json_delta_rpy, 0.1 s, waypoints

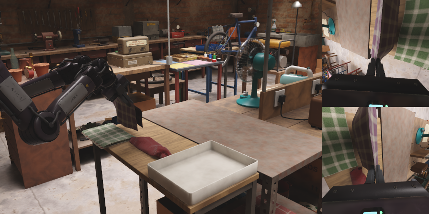R 626 -74 156, 61 0 -80, 80 0 61, 3. L 626 80 158, 61 0 -79, -79 0 -61, 3. Base. Camera 22 -1152 526, 55 78 -30, 81 -59 -3

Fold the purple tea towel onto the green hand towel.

{"right": {"position": {"x": -25.0, "y": -0.4, "z": -40.0}, "rotation": {"roll": 0.0, "pitch": 0.7, "yaw": -0.1}, "grip": 0.05}, "left": {"position": {"x": -22.1, "y": 3.7, "z": -40.0}, "rotation": {"roll": 0.1, "pitch": 0.6, "yaw": -0.6}}, "base": {"forward": -0.4, "left": 0.5, "turn_left": 0.0}}
